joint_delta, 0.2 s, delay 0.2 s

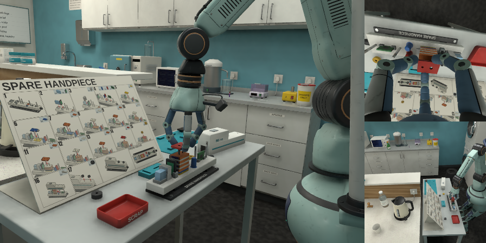R joints -32 7 126 -8 39 -29, 311 194 109, 4 0 -100, 38 93 2, 33, tips 0 -24 146, 21 11 146, -23 12 146. Torso joints 278. Base. Camera -75 800 327, 53 -82 -22, -83 -55 4

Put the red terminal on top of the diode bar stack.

R501508504498489502485t500502499i494500498m507497498
